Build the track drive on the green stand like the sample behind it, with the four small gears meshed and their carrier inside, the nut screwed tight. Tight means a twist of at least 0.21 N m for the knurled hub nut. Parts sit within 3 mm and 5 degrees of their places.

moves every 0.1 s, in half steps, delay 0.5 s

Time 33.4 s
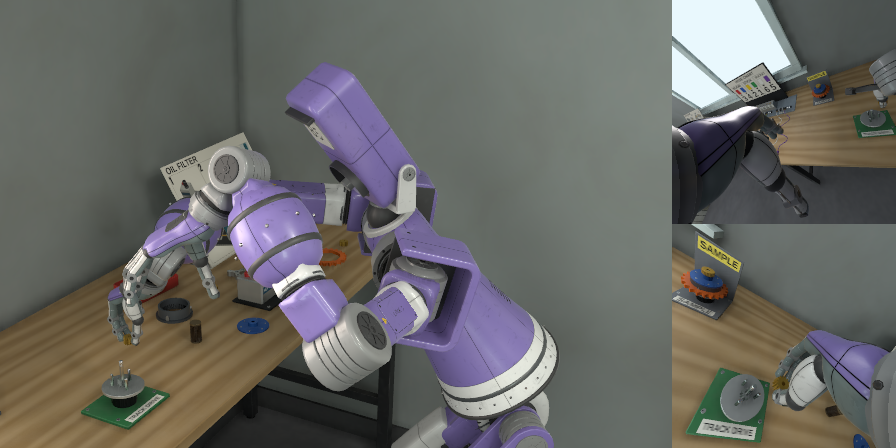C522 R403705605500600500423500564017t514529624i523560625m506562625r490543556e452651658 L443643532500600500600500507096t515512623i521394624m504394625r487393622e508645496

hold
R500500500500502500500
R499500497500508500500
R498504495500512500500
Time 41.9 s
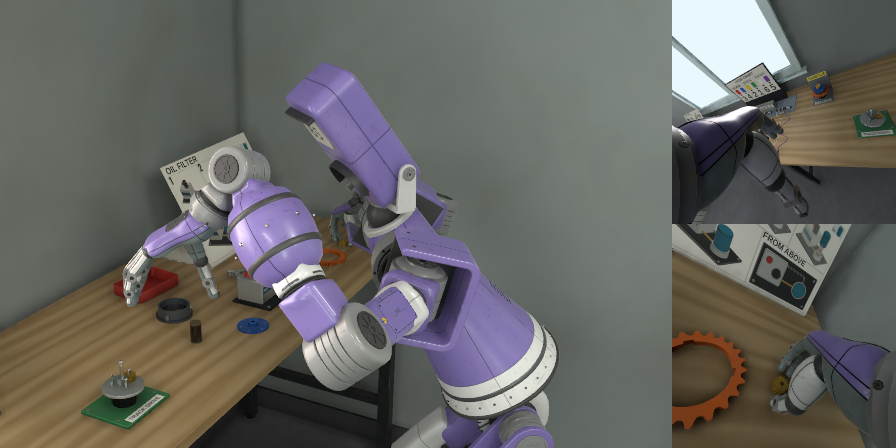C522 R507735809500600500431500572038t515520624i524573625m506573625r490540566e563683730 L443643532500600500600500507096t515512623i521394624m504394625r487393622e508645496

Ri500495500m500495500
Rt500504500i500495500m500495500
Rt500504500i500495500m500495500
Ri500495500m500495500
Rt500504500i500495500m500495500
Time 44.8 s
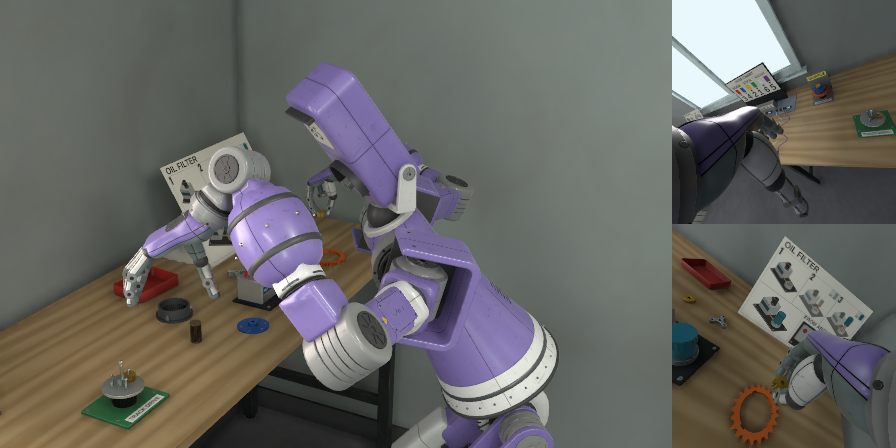C522 R490701778500600500410500543017t515530624i524562625m506562625r490542556e571672729 L443643532500600500600500507096t515512623i521394624m504394625r487393622e508645496

R445500398500478500500e469496518
R446500400499480502500e462494520
R447500398497480501500e459492523
R448500401497480501500e448486525
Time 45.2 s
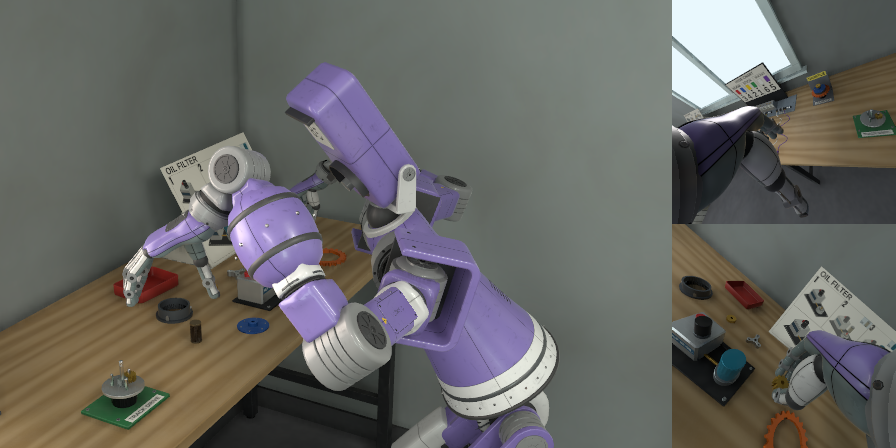C522 R479701757500600500404500529017t515530624i524562625m506562625r490542556e571673729 L443643532500600500600500507096t515512623i521394624m504394625r487393622e508645496

R448502401500478500500e441482527
R447500398500478500500e432482528
R447498396500478500500e424480527
R449500397498480499500e416476524
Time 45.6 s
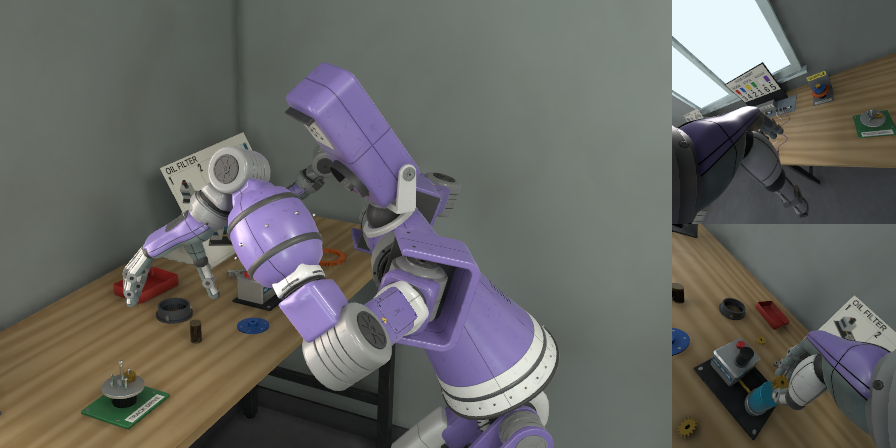C522 R468701736500600500401500514017t515530624i524562625m506562625r490542556e565672732 L443643532500600500600500507096t515512623i521394624m504394625r487393622e508645496

R450500395497480501500
R452500396499480502500
R454498397499478502500
R456500397500478500500
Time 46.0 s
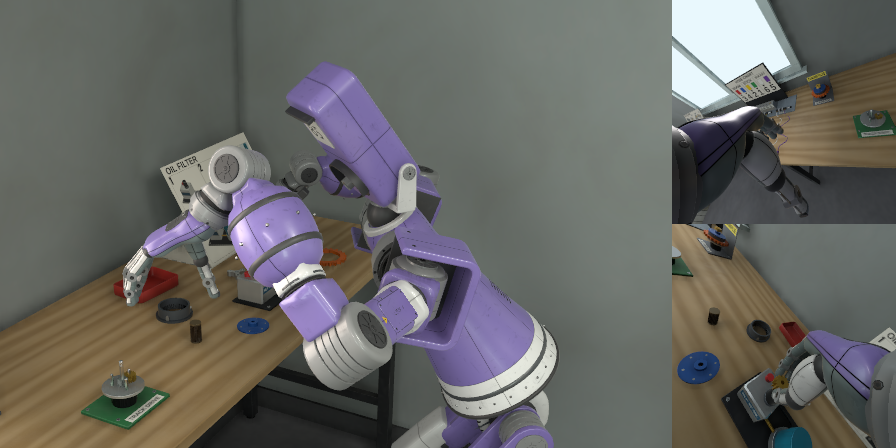C522 R457701715501600500400501499017t515530624i524562625m506562625r490542556e552668738 L443643532500600500600500507096t515512623i521394624m504394625r487393622e508645496

R454500395500480500500
R454500395500480500500
R453498392497480501500
R455498393497478501500
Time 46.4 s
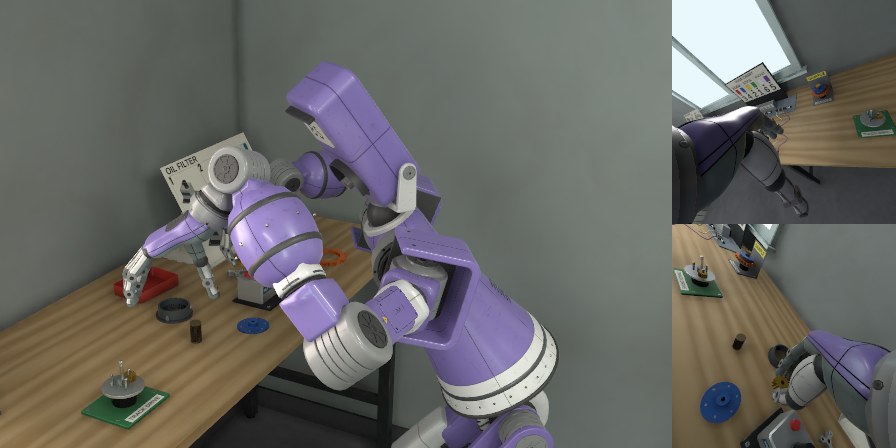C522 R446701694500600500401500484017t515530624i524562625m506562625r490542556e533662742 L443643532500600500600500507096t515512623i521394624m504394625r487393622e509645496

R456498396499480502500e396474447
R456500396499480502500e399474438
R453500392499480502500e404474431
R454500395500480500500
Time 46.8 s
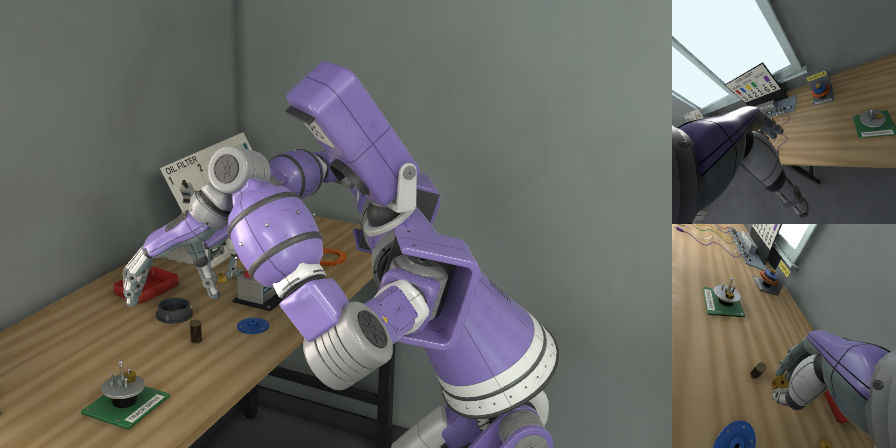C522 R437701672501600501405501470017t515530624i524562625m506562625r490542556e510655740 L443643532500600500600500507096t515512623i521394624m504394625r487393622e508645496

R454498395500480500500
R456498396497478501500
R456500397497480501500
R456500397499480502500e441498413
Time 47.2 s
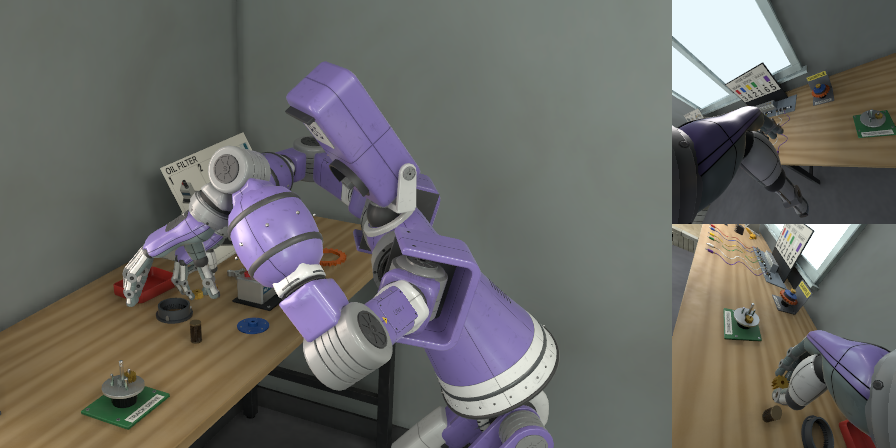C522 R427701650500600500410500456017t515530624i524562625m506562625r490542556e487649729 L443643532500600500600500507096t515512623i521394624m504394625r487393622e508645496

R454500395499480502500e448494407
R454498397499480502500
R455502399499480502500
R458508403499480502500
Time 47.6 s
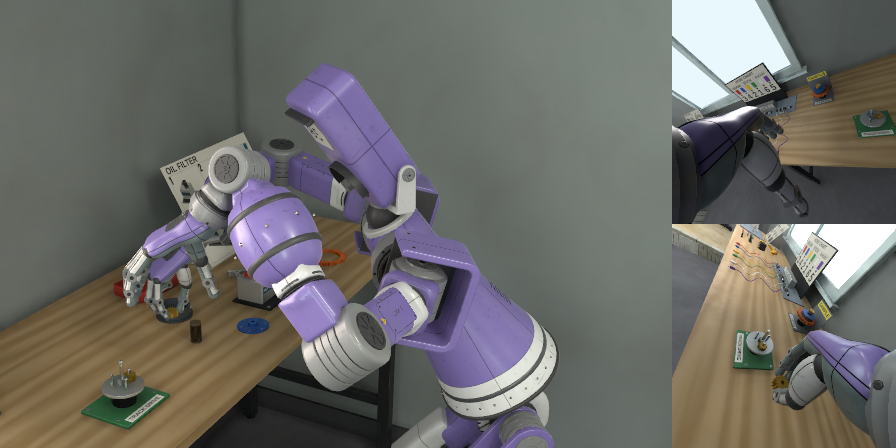C522 R418701628501600500418501443017t515530624i524562625m506562625r490542556e470647713 L443643532500600500600500507096t515512623i521394624m504394625r487393622e508645496

R469534430499486502500
R482554463e489528462
R491562490499498502500
R497552501
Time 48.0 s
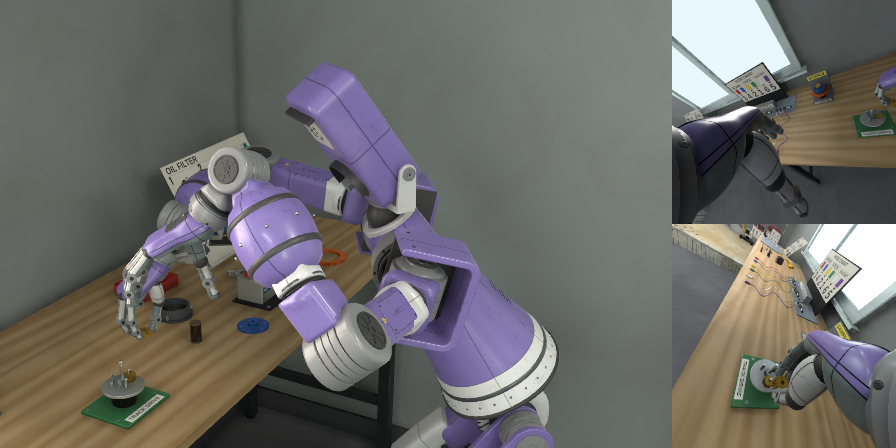C522 R408701607501600500427501432017t515530624i524562625m506562625r490542556e458646694 L443643532500600500600500507096t515512623i521394624m504394625r487393622e508645496

R501534503
hold
hold
R500500500
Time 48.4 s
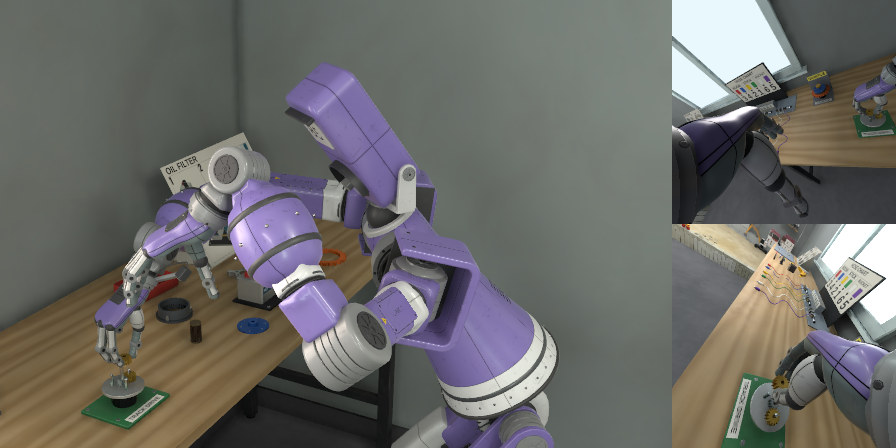C522 R403709594501600500433501426017t515530624i524562625m506562625r490542556e453651679 L443643532500600500600500507096t515512623i521394624m504394625r487393622e508645496

hold
R499506502500496500500
R498514506500494500500
R498518506500494500500
R499518502
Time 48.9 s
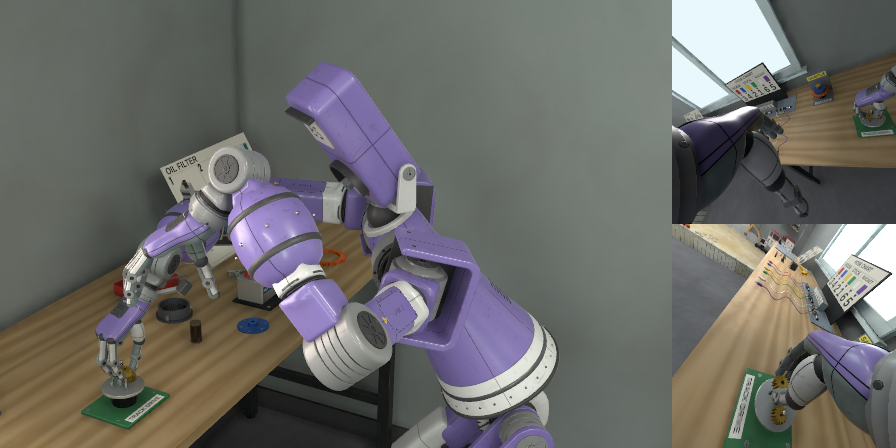C522 R403714594500600500433500426017t515530624i524562625m506562625r490542556e453655678 L443643532500600500600500507096t515512623i521394624m504394625r487393622e508645496

R500520500
R500524500
R500524500
R500522500
R500516500
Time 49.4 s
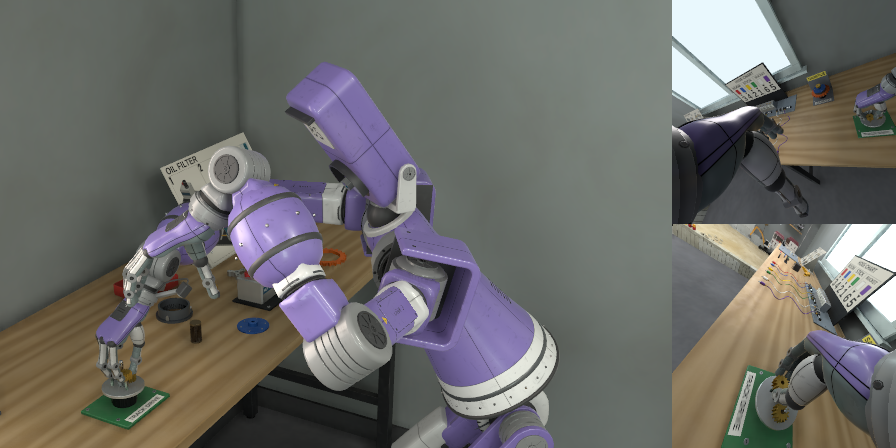C522 R403717595500600500435500424017t515530624i524562625m506562625r490542556e453657679 L443643532500600500600500507096t515512623i521394624m504394625r487393622e508645496

hold
hold
Rt500508498i499495499m500496499
Rt500501500i500499500m500500501
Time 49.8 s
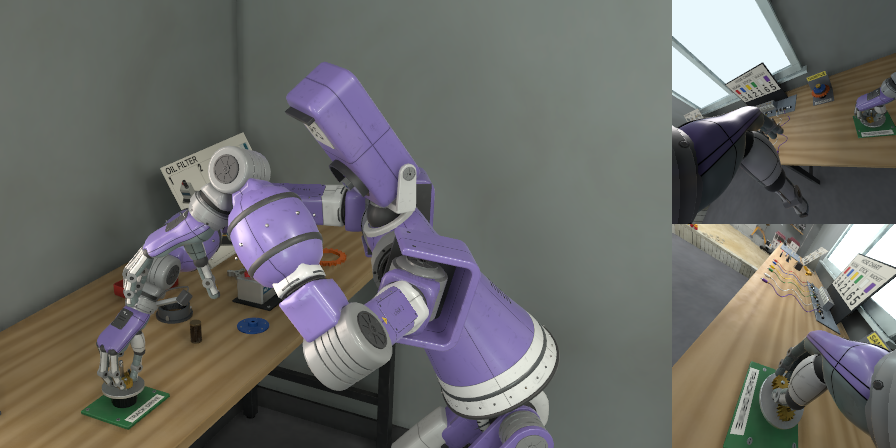C522 R403721595500600500436500424017t515530624i524562625m506562625r490542556e453659678 L443643532500600500600500507096t515512623i521394624m504394625r487393622e508645496

R500502500t500499500i500501500m500501500
R502498501t500499500i500502500m500501500
R502482501t500499499i500502499m500502499e499486502
R500460500t500498500i500503500m500503500e499474502
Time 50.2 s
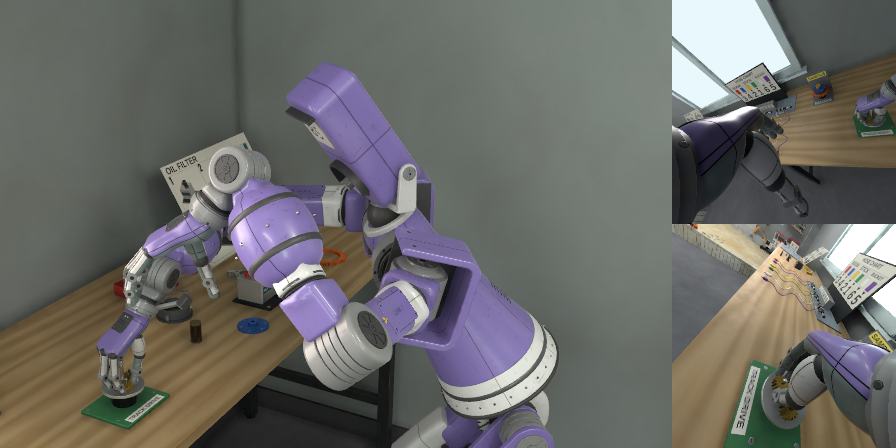C522 R403723595500600500436500424017t515530624i524562625m506561625r490543555e453660678 L443643532500600500600500507096t515512623i521394624m504394625r487393622e508645496

R500428500500502500500m500503499e502456505
R500406504500506500500t500499500i500503500m500503500r500499504
R508408524500518500500r500498506
R519432550501528498500r500498506
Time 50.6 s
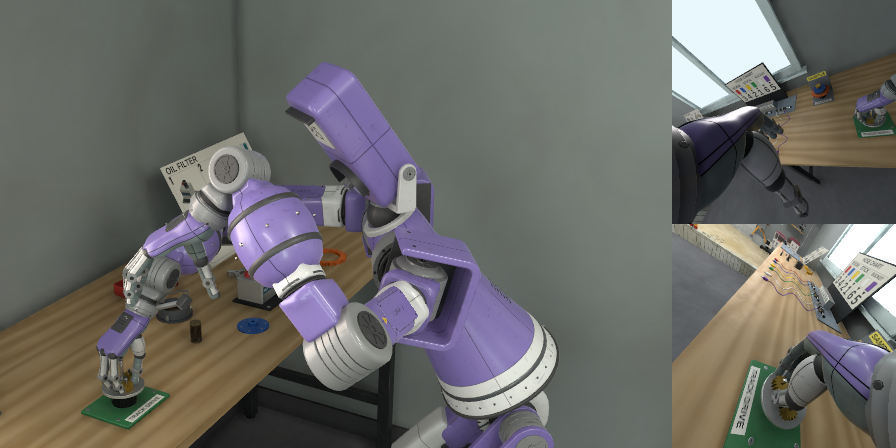C522 R402723595500600500436500424021t515527625i524563626m506563626r490543556e452660678 L443643532500600500600500507096t515512623i521394624m504394625r487393622e508645496

R530458580500536500500r500499505
R536486597500538500500r500500504e534474586
R538500609501540498500e541482590
R540502609501540498500e545488585
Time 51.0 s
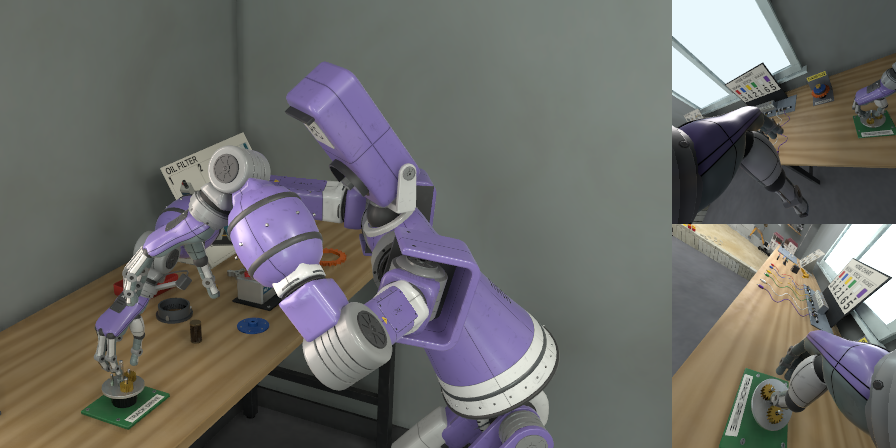C522 R403709595500600500434500425026t515526624i524566626m506567625r490542557e453652679 L443643532500600500600500507096t515512623i521394624m504394625r487393622e508645496

R542502610501540498500
R542500610501540498500
R539500611501540498500
R540502609503538499500e559506570
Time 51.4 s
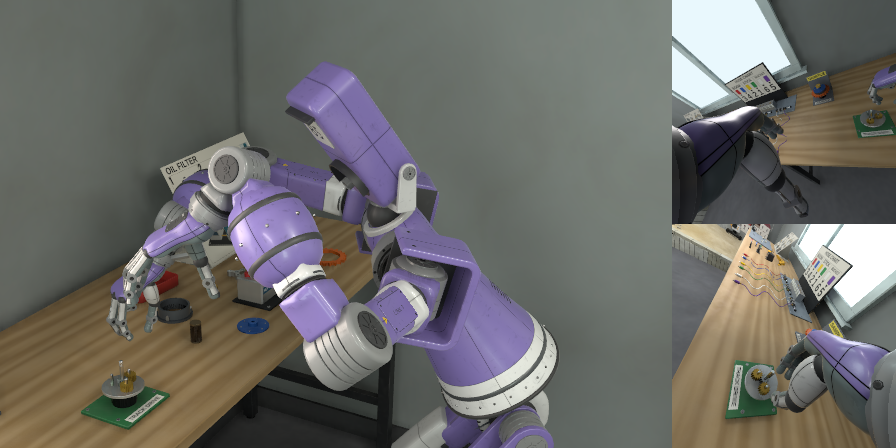C522 R408700609499600500419499442027t515526624i524568625m506567626r490540564e458645693 L443643532500600500600500507096t515512623i521394624m504394625r487393622e508645496

R540502609503538499500e564508567
R539502611501540498500e571508566
R541504612501540498500
R542500610501538498500r500500501
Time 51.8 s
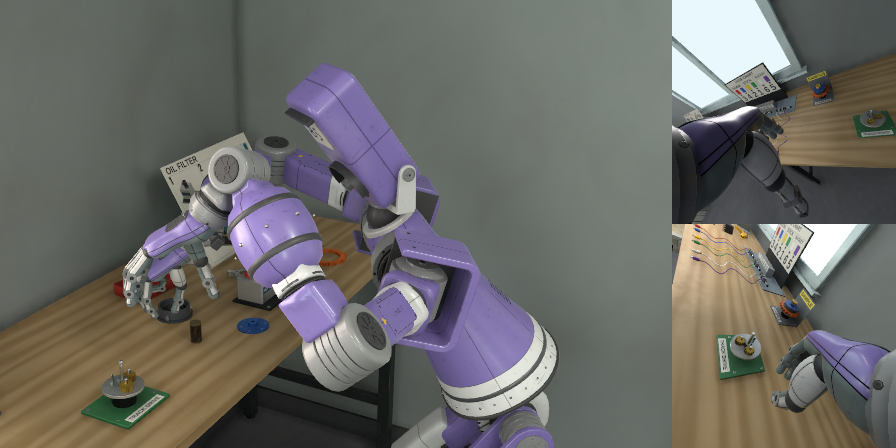C522 R417700632500600499406500467026t515526624i524568625m506567626r490540565e468644711 L443643532500600500600500507096t515512623i521394624m504394625r487393622e508645496

R542500610503538499500
R542500608503536499500
R544502609501534498500
R547502608501534498500
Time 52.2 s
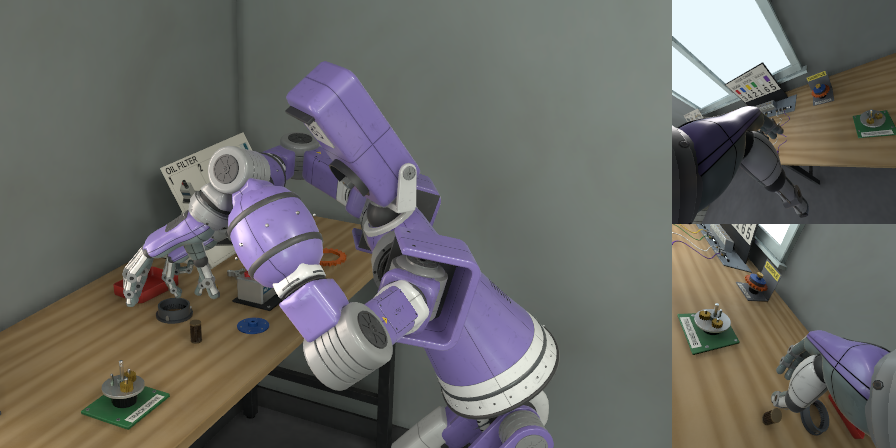C522 R425700654500600499400500494026t515526624i524568625m506567626r490540565e482646725 L443643532500600500600500507096t515512623i521394624m504394625r487393622e508645496

R549502608501532498500
R549500607503532499500
R548500604503530499500e599540510
R549500602501530498500e596542507
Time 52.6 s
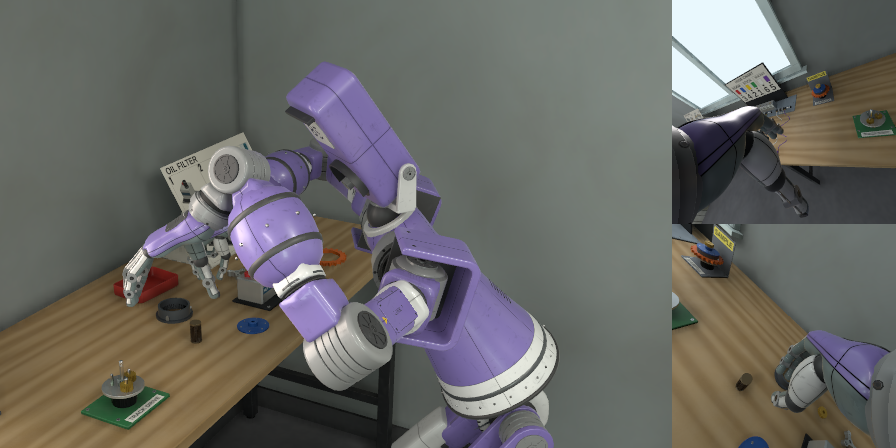C522 R434700676499600499402500521026t515526624i524568625m506567626r490540566e499651736 L443643532500600500600500507096t515512623i521394624m504394625r487393622e508645496

R553500602501530498500e589544496
R557502603501532498500e589536491
R562500596502532501500e587532484
R570502591503534499500e584532481
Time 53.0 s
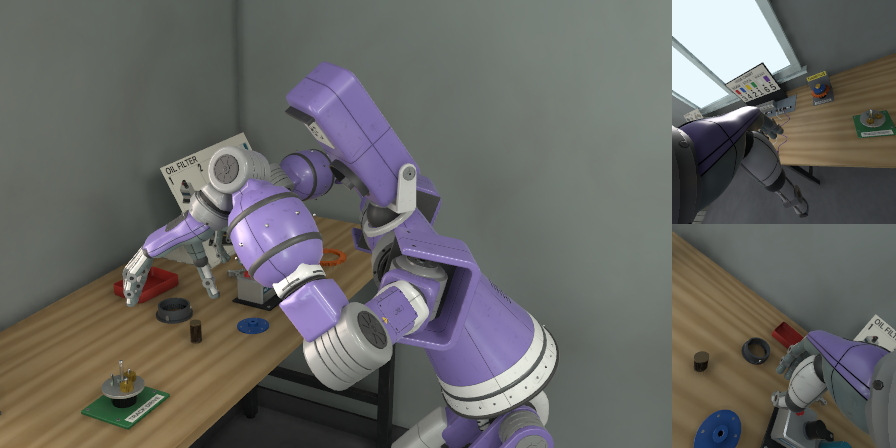C522 R444700698500600499410500543026t515526624i524568625m506567626r490540566e520658742 L443643532500600500600500507096t515512623i521394624m504394625r487393622e508645496

R578498587502536501500e583530474
R585502581501538498500e575528471
R587498574500538500500e575524466
R593500570501538498500e572522463
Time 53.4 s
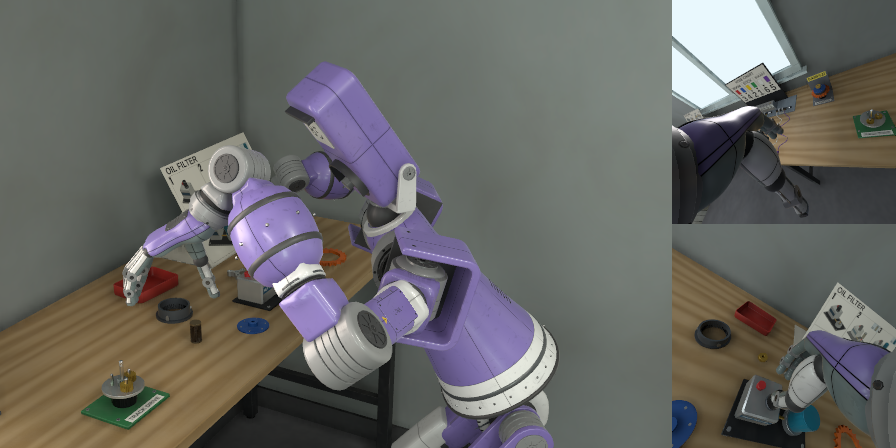C522 R455700719500600499421500562026t515526624i524568625m506567626r490540566e539666741 L443643532500600500600500507096t515512623i521394624m504394625r487393622e508645496

R593500565501538498500e568520462
R590500562501536498500e559514463
R575500550501530498500e546510468
R556500538501522498500
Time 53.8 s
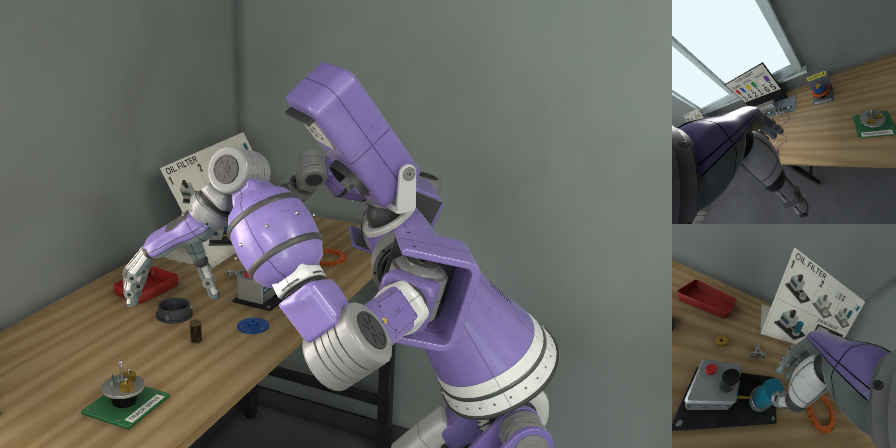C522 R470700737500600500439500579026t515526624i524568625m506567626r490540566e556673736 L443643532500600500600500507096t515512623i521394624m504394625r487393622e508645496

R527500519502512501500
hold
R500500500
hold
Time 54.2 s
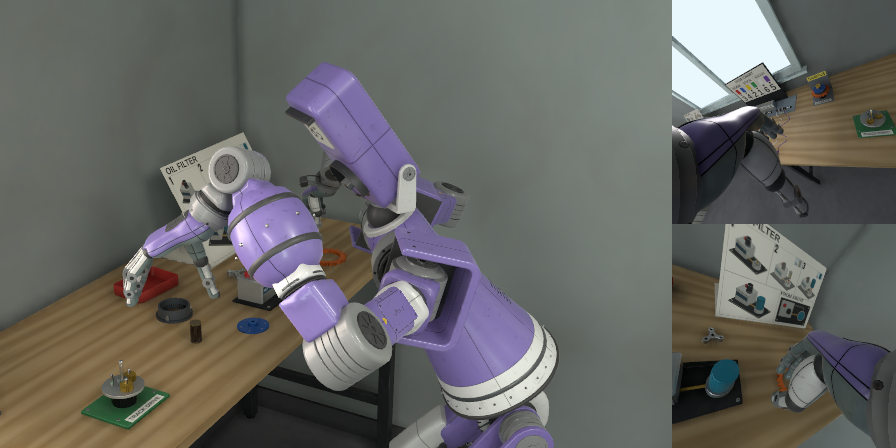C522 R489700751500600499462501593026t515526624i524568625m506567626r490540566e570677728 L443643532500600500600500507096t515512623i521394624m504394625r487393622e508645496

hold
B501503500
B503509500
B504517500
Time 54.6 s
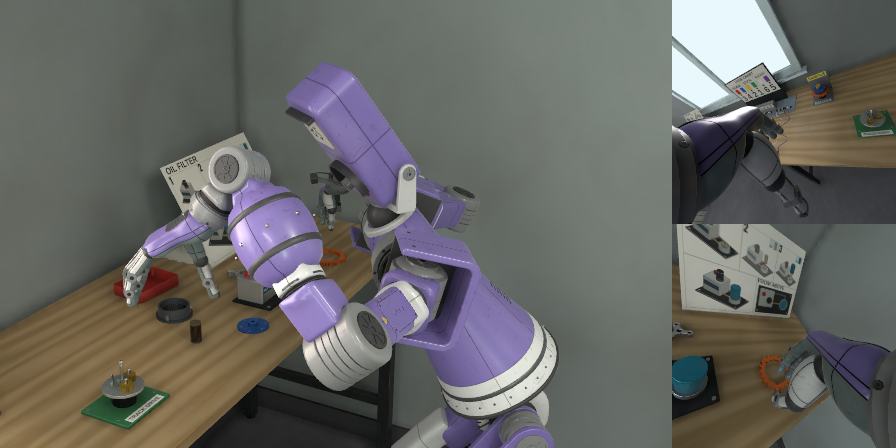C522 R497700756500600500472500596026t515526624i524568625m506567626r490540566e575678724 L443643532500600500600500507096t515512623i521394624m504394625r487393622e508645496

B506524501
B507529501
B508532501
B509535501
B510536501
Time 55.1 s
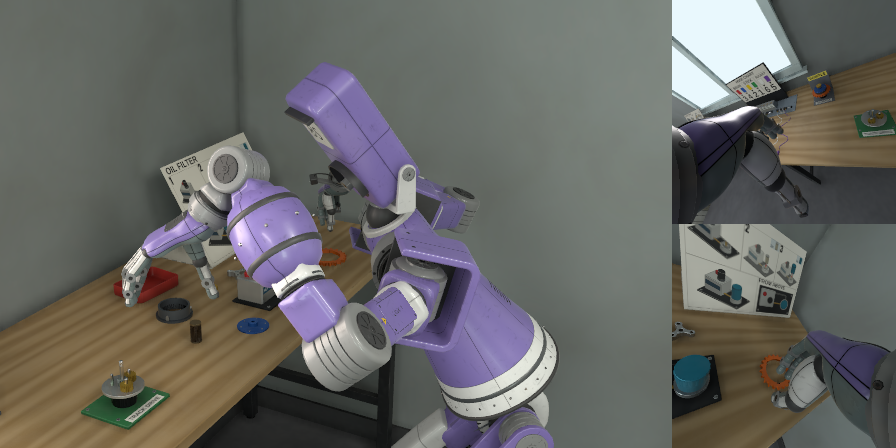C522 R497701754500600500472500596026t515526624i524568625m506567626r490540566e575678723 L442643530500600500600500507096t515512623i521394624m504394625r487393622e508645494

B510536501
B509534501
B507530501
B506525500
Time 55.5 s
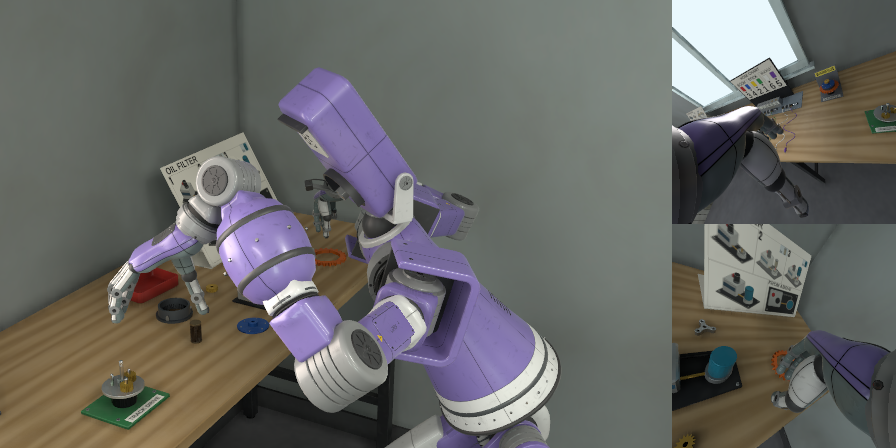C522 R494700741500600500472500596026t515526624i524568625m506567626r490540566e572678712 L440643517500600500600500508096t515512623i521394624m504394625r487393622e506645483

B505519500
B504513500
hold
hold
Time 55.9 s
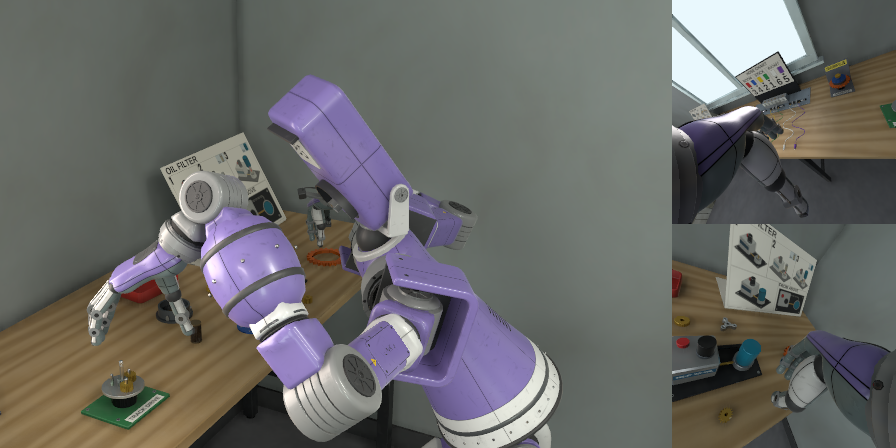C522 R491700726500600500471500596026t515526624i524568625m506567626r490540566e569678697 L438643502500600500600500508096t515512623i521394624m504394625r487393622e504645468

hold
hold
hold
hold
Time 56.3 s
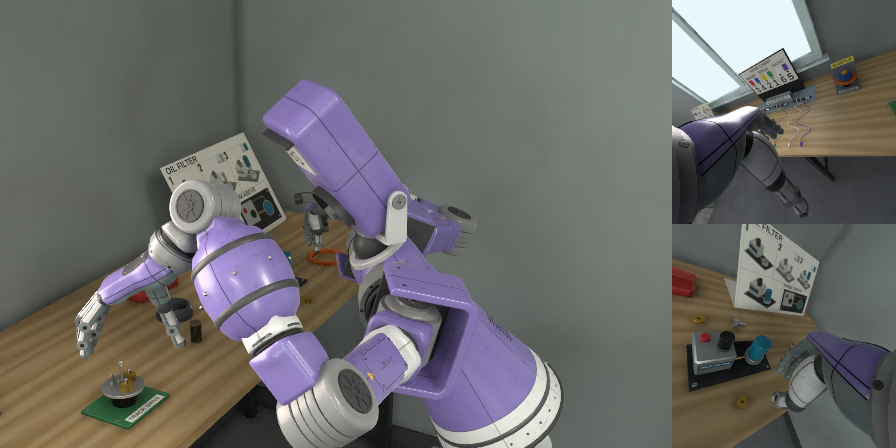C522 R489700718500600500471500596026t515526624i524568625m506567626r490540566e568678688 L437643494500600500600500508096t515512623i521394624m504394625r487393622e502645459

hold
hold
R501524496t500495500i500505500m500506500
R502550494t500494500i500506500
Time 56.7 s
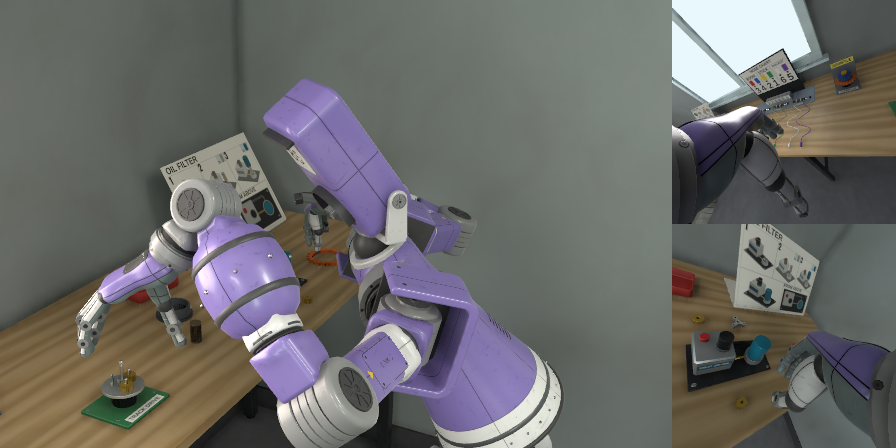C522 R490700719500600500471500596026t515526624i524568625m506567626r490540566e568678688 L437643495500600500600500508096t515512623i521394624m504394625r487393622e502645459

R503576493e517520479
R502586494e518510481
R501580496e517488489
R501560498e511476498
R501532498e506482500
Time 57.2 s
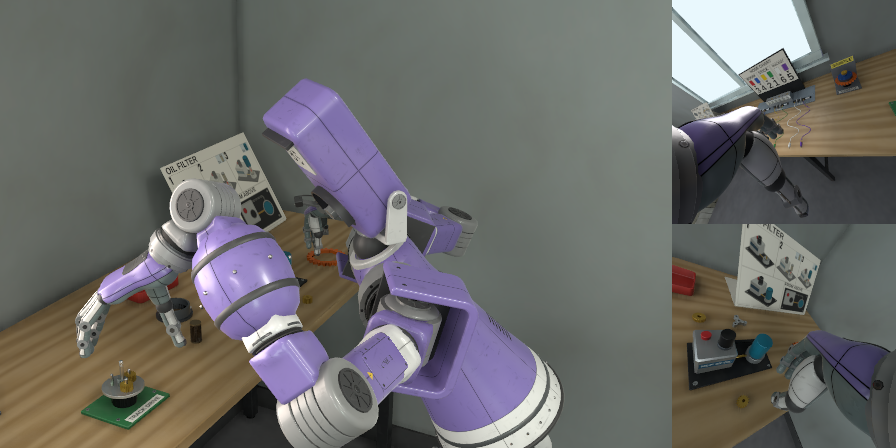C522 R490704718500600500471500596032t515524624i524570625m506570626r490540566e568678687 L437643495500600500600500508096t515512623i521394624m504394625r487393622e502645459

hold
hold
R500500500
R498502499
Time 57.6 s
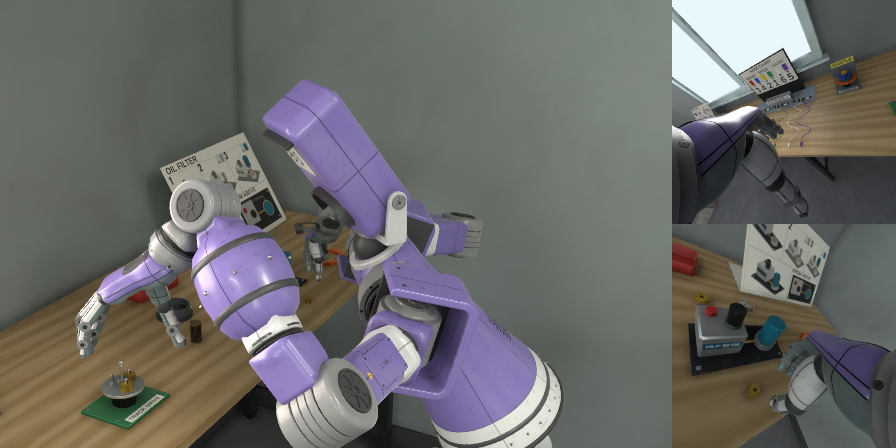C522 R490719717500600500471500596038t515520624i524574625m506573626r490540566e572679684 L437643495500600500600500508096t515512623i521394624m504394625r487393622e502645459

R490512498e491484512
R481524495500502500500e481474523
R477532493e477468528
R479536494e476474525
R487538495
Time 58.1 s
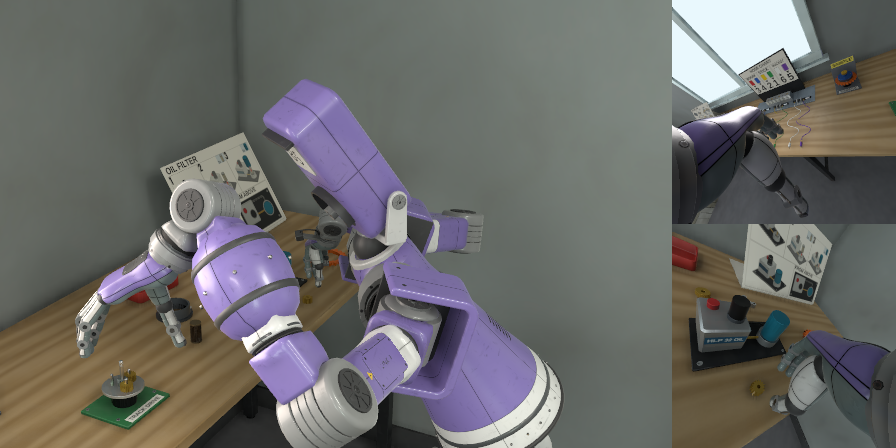C522 R490722717500600500471500596038t515520624i524574625m506573626r490540566e573677684 L437643495500600500600500508096t515512623i521394624m504394625r487393622e502645459

R494534498
R498526499
R500520500
hold
